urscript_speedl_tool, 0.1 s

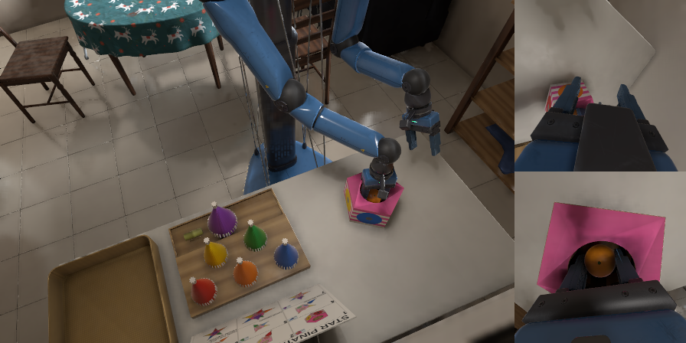R 290 1020 534, 0 99 -11, -100 0 -3, 51. L 446 908 640, 26 86 -43, 54 -50 -68, 70. Base. Camera 1094, -8 84 54, 100 10 0

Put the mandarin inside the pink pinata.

speedl(in_tool([0.004, 0.001, 0.089, 0.00, 0.00, 0.00]), a=5) # right
rq_move(126) # right
speedl(in_tool([0.000, 0.000, 0.000, 0.00, 0.00, 0.00]), a=5) # left
rq_move(65) # left
set_base([0.000, 0.000, 0.00])
